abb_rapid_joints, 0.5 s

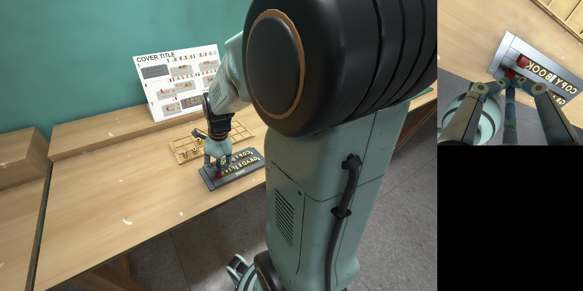R joints 31 -1 125 7 47 77, 287 -177 77, 1 0 -100, -39 -92 0, 1, tips 0 -8 147, 7 5 147, -8 5 147. Torso joints 204. Base. Camera 27 146 577, 45 -57 -69, -78 -62 0
MoveAbsJ [31.4,-1.4,125.1,7.4,47.2,77.1], vmax, fine, tool0;
g_MoveTo 1.5;
Set_thumb [0.0,-8.4,146.8];
Set_index [7.2,4.8,146.7];
Set_middle [-7.8,4.8,146.6];
Set_torso [204.1];
Set_base [0.0,0.0,0.0];

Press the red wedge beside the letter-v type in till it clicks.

MoveAbsJ [33.2,-0.6,121.9,7.5,49.7,75.5], vmax, fine, tool0;
g_MoveTo 0.6;
Set_thumb [0.0,-7.9,146.8];
Set_index [6.6,4.3,146.1];
Set_middle [-7.5,4.4,146.0];
